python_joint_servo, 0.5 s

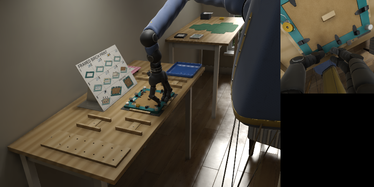R joints 98 55 -125 126 -72 -9 -69, 524 -355 56, -9 -10 -99, -66 -74 13, 16, tips 0 -18 175, 15 20 178, -15 20 178. Torso joints 816. Base. Camera 228 1042 773, 26 -87 -43, -96 -26 -6
arm.servo_j([1.717, 0.953, -2.178, 2.200, -1.249, -0.164, -1.212])
arm.gripper.move(0.016)
arm.move_thumb(0.000, -0.018, 0.175)
arm.move_index(0.015, 0.020, 0.178)
arm.move_middle(-0.015, 0.020, 0.178)
torso.move(0.816)
base.move(0.000, 0.000, 0.000)

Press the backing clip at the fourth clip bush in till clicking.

arm.servo_j([1.699, 0.948, -2.183, 2.185, -1.240, -0.172, -1.221])
arm.gripper.move(0.023)
arm.move_thumb(0.000, -0.026, 0.179)
torso.move(0.815)
